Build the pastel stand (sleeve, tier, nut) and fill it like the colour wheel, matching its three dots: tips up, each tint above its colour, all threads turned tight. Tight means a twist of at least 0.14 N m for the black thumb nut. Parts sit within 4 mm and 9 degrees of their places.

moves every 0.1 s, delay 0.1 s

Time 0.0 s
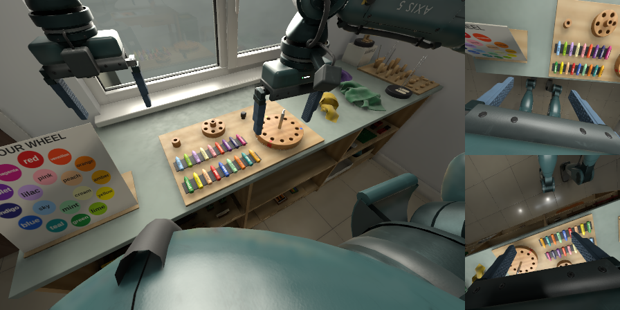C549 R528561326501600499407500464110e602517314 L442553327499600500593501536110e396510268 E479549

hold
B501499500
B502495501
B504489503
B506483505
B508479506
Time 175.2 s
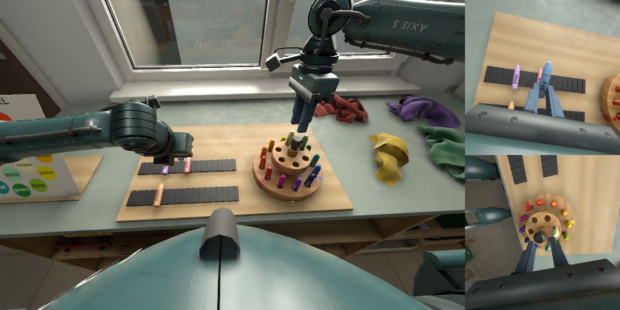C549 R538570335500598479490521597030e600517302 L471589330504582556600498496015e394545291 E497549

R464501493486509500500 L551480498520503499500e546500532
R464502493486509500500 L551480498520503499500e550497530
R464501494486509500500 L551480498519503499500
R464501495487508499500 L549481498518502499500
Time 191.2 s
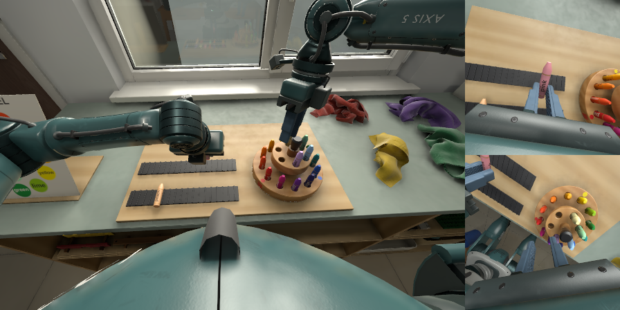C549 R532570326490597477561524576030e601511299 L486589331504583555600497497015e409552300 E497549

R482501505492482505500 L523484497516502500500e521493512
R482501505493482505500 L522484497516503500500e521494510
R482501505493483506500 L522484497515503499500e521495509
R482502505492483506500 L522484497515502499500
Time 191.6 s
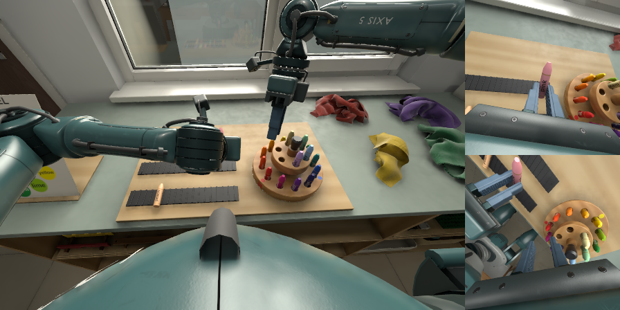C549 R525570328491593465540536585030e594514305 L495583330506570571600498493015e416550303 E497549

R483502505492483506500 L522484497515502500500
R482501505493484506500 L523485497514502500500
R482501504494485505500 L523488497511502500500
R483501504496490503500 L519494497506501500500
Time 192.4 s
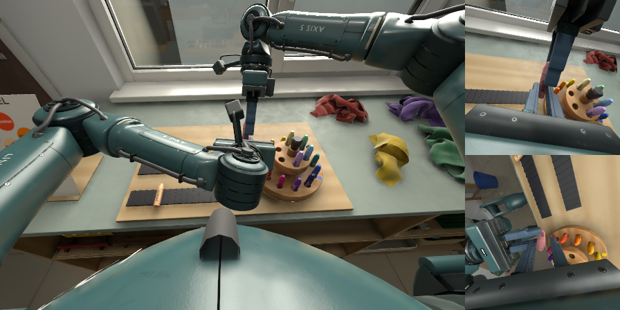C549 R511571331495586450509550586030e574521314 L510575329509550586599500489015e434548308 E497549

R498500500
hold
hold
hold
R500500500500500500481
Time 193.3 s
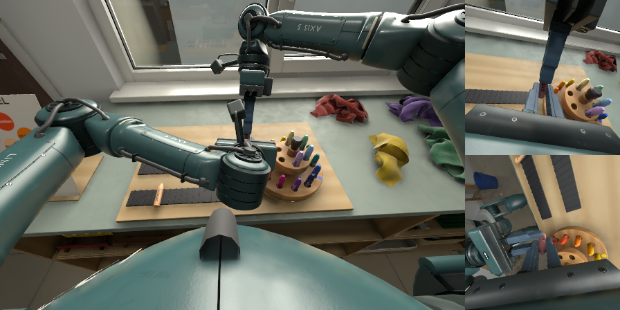C549 R510571331494586450509550586014e574521314 L510575329509550586599500489015e435548308 E497549

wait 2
L500500499501500500510
L500500499501500500507
L501500500500500500500
hold
R500499502 L500498497
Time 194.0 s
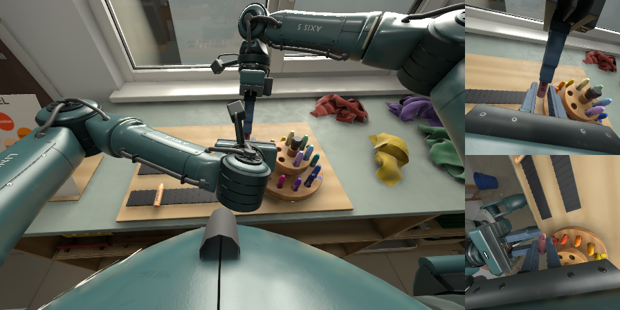C549 R510571331494586450509550586014e574521314 L511575328509550586599500489022e435548308 E497549

R501499505 L499495491
R505499504503499500500 L490498487496499500500e495498500
R512499499507497500500 L474508487489498500500e476499497
R517499496510495500500 L463515488483498500500e463494493
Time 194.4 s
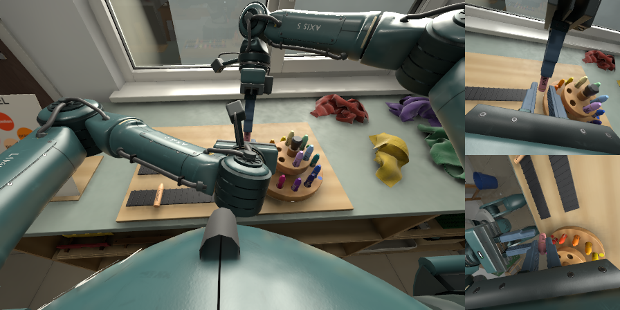C549 R511570333495587451508549587014e574520314 L509574325509552585599500490022e435548308 E497549

R518499495510495500500 L460517488481498501500e458487491
R519499495510495500500e522489490 L460517488481497501500e456486488
R519498496510495500500 L460517488481497501500e454494484
R519498496510494500500 L460516487481497500500
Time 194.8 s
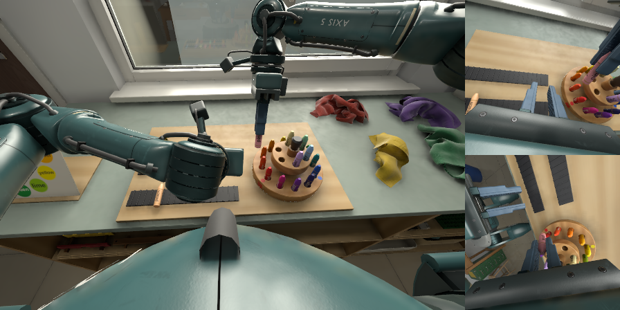C549 R519570331498593464502536593014e584516310 L492581320506572569600498494022e417544304 E497549

R518499496510494500500 L460516487481497500500
R518499496510495501500 L460516487481497501500
R518498495510495500500 L460516487481497501500
R518499495510495500500 L461515487481497501500
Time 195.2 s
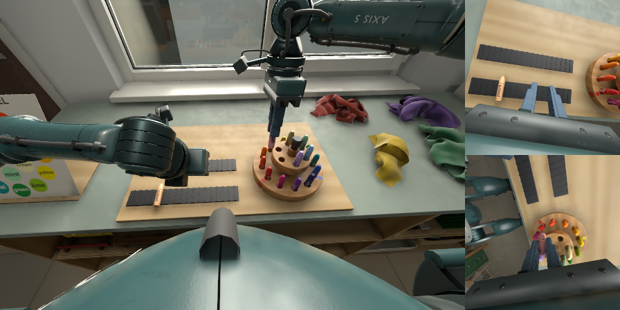C549 R528569329499598481493519598014e596514304 L473589313503590543600497499022e394546291 E497549

R516501496510494500500 L460515487481497501500
R514505497509495500500 L462516487481497501500
R511510498508496500500 L466518488482497501500
R507513499506497500500 L474519491484497501500e487499483
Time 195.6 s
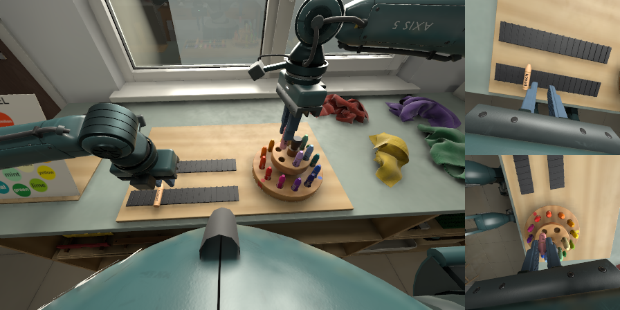C549 R534571327500600495485505599014e604514299 L456596308501599516600498504022e382547278 E497549

R504512500503498500500 L485521494488498500500
R501508500 L494517497493499500500
R500503500501500500500
L500502500499500500500
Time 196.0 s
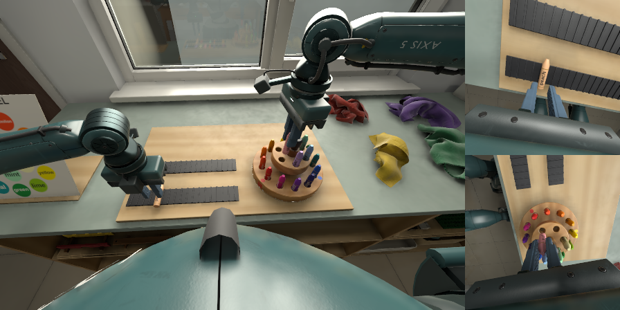C549 R536575327500600499482501598014e605516298 L450603305500600501600499507022e381548275 E497549

hold
hold
hold
R499508500e499500501 L500508501
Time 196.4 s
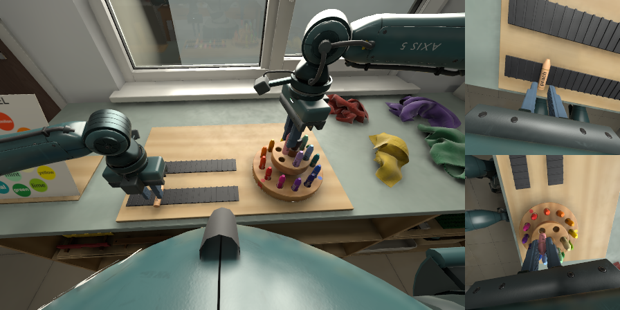C549 R536575327500600500482500598014e605516298 L450604305501600500600499507022e381548275 E497549

R498516500e499502502 L500516501
R498517499 L500518500500501500500
R499513499 L499514500
R500512500 L500508500
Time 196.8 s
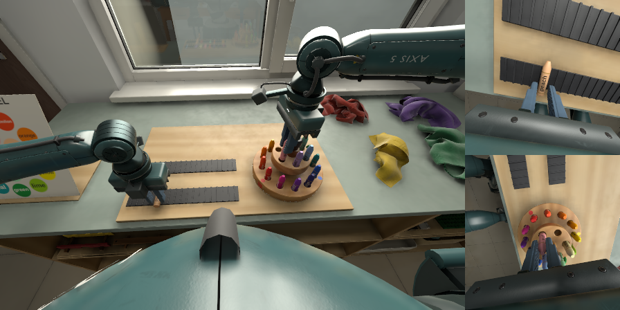C549 R535581327500600500482500598014e605517299 L450610305500600500600500506022e381550275 E497549

R500512500 L500504500500500500489
R499512500 L500501500
R499510500
R500506500 L500500500500500500494
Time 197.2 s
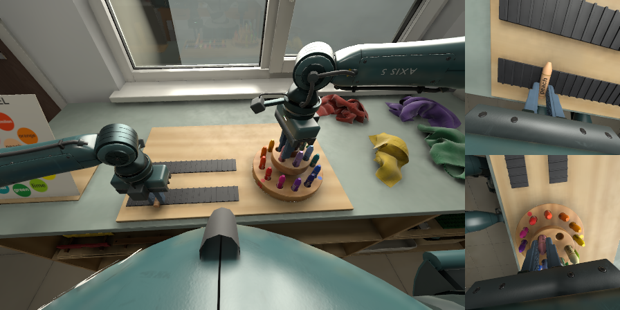C549 R535586327500600500482500598014e604519300 L450611305500600500600500506015e381551275 E497549

hold
L500500500
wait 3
R501501500500501500510 L500489501503500500500
R501500500500501500507 L502479502507501500500
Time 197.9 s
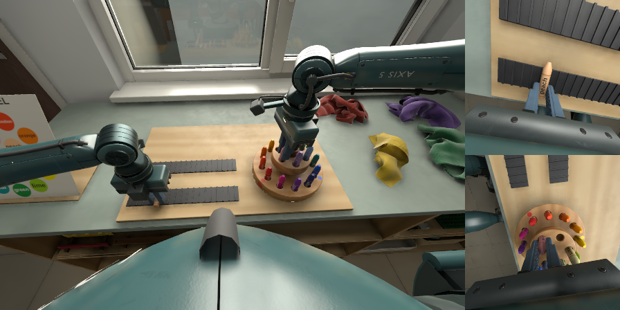C549 R535586327500600500482500598014e604520300 L450611305500600500600500506015e381550274 E497549

R500495500499500500500 L512475506512502500500
R499487500498500500508 L523475511516502500500
R498477501497502500500 L532478515518502500500
R495472501495503500500 L536481517519503499500
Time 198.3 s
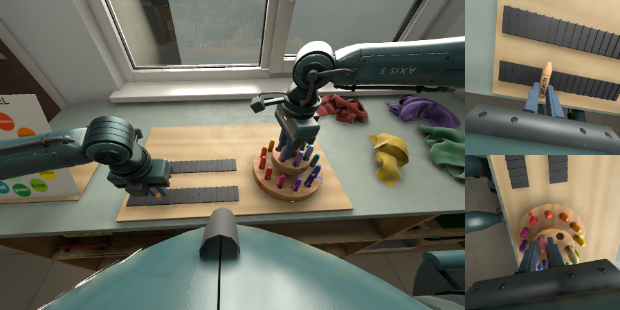C549 R535583327500600498483502599028e604518300 L457600309501598520600499503015e385549281 E497549

R491478501491504500500 L538482516519503499500
R487487502488506500500 L538481516520503499500
R484494503486507499500 L538481516520503499500e535496529
R482496503486507499500 L538481516519503499500
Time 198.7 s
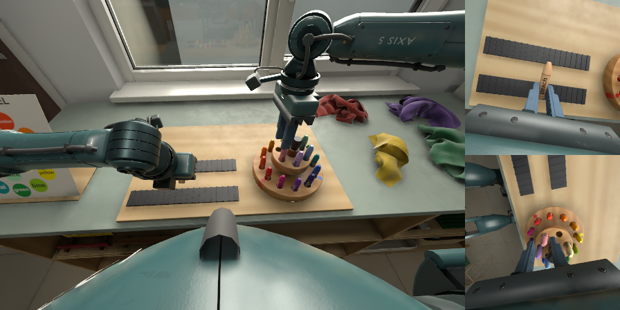C549 R530575328500599484491516598029e597516304 L473592316503588547600498498015e398548294 E497549

R481496504486507500500 L538481516519503499500
R481495504486507500500 L538480515519502500500
R481495504487507500500 L538479515519502500500
R480496504487507500500 L538480515519503499500e540493516
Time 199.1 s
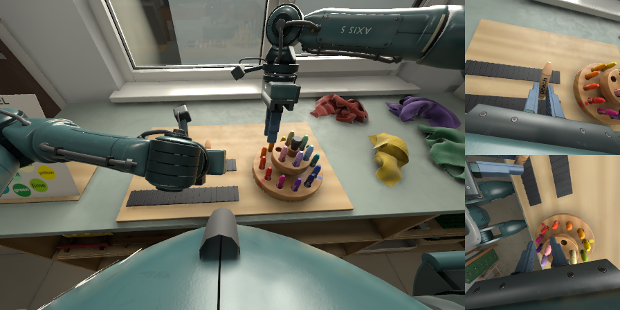C549 R522572329498593464501536593029e586518310 L490584323505571570600499494015e416547304 E497549

R479497504488506500500 L537481514519503499500e539491513
R479497504491504500500 L536482512517503499500e538491510
R484498502495502500500 L528489506510502500500
R488499501499501500500 L518496501504501500500
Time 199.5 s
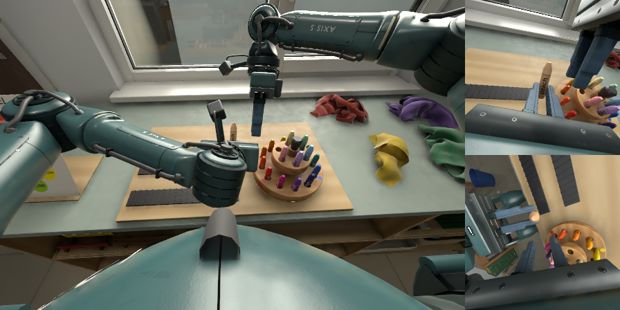C549 R513571331495587450508550586029e576521313 L506576329509551585599500490015e431544308 E497549

R492500501 L511500499
R495500501 L508500499
hold
R499500500 L502500500
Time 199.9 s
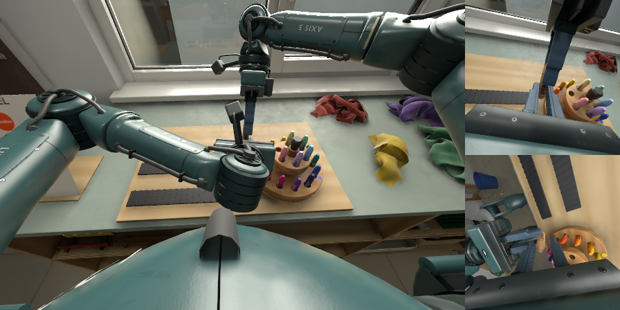C549 R510571331494587450509550586029e574521314 L510575328509550586599500489015e435544309 E497549

R499500500
hold
hold
R500500500500500500481
R500499501
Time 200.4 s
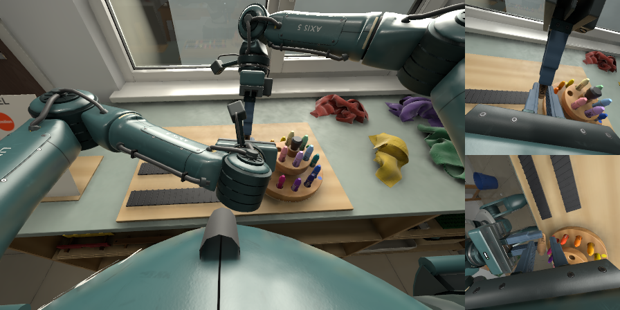C549 R510571331494587450509550586029e574521314 L510575328509550586599500489015e435545309 E497549

hold
hold
hold
L500500499500500500510
R500500501500500500494 L500500499500500500507
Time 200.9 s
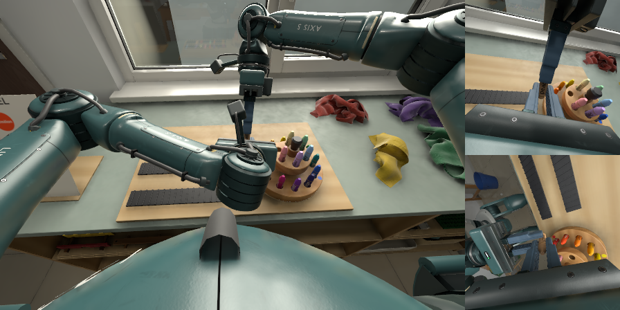C549 R510571331494586450509550586015e573521314 L510575329509550586599500489015e435545309 E497549

R500500500500500500504
hold
R500500500 L500499499
R501499504 L500497494
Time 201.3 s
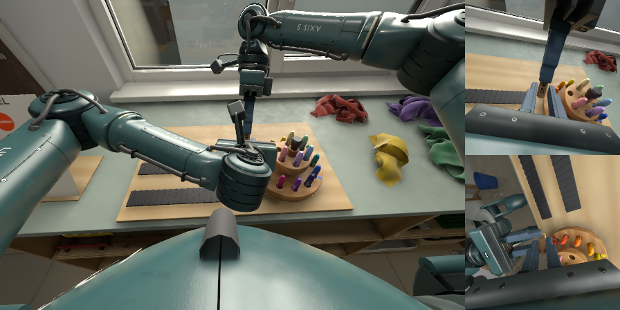C549 R510571331494587450509550586015e573521314 L510575328509550586599500490022e435545309 E497549

R502499506501500500500 L498495489499500500500
R508499505504500499500 L491500491492499500500
R514499503508500499500e516489493 L485507496485498500500e482502497
R518499502511500499500 L482511498482497501500e478496498
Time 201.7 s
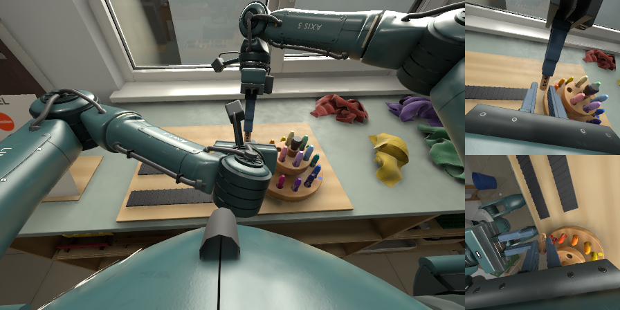C549 R512570333495589454509547588015e576519313 L508575325508557582600499491022e432545308 E497549

R519499502511500499500 L481511498482497501500e478491497
R518499502510500499500 L482511497482497500500e477496496
R518499503510500498500 L482511497482497500500
R518499503510500498500 L482510497482497501500
